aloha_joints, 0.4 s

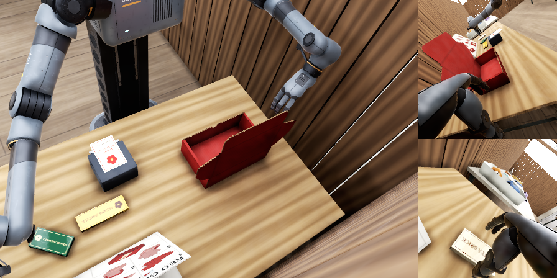R joints 25 43 9 51 0 -75 70, 518 -719 66, 0 -1 -100, 2 -100 1, 82, tips 17 -2 124, 28 95 125, 6 98 124, -17 97 121. L joints 13 62 -5 104 96 -84 -57, 502 337 136, -1 1 -100, -21 98 1, 87, tips 17 5 124, 28 -98 125, 6 -99 124, -17 -99 121. Torso joints 657. Base. Camera 891 -428 1055, -36 40 -84, 56 81 14
[0.224, 1.089, -0.093, 1.808, 1.683, -1.467, -0.996, 0.91, 0.017, 0.005, 0.124, 0.028, -0.098, 0.125, 0.006, -0.099, 0.124, -0.017, -0.099, 0.121, 0.442, 0.757, 0.161, 0.896, 0.003, -1.303, 1.213, 0.86, 0.017, -0.002, 0.124, 0.028, 0.095, 0.125, 0.006, 0.098, 0.124, -0.017, 0.097, 0.121, 0.657, 0.000, 0.000, 0.000]

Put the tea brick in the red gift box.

[0.224, 1.089, -0.093, 1.809, 1.683, -1.467, -0.996, 0.91, 0.017, 0.005, 0.123, 0.029, -0.098, 0.125, 0.006, -0.100, 0.124, -0.017, -0.099, 0.121, 0.474, 0.727, 0.114, 0.742, -0.016, -1.171, 1.266, 0.52, 0.017, 0.013, 0.124, 0.027, 0.078, 0.125, 0.006, 0.078, 0.124, -0.015, 0.077, 0.121, 0.657, 0.000, 0.000, 0.000]
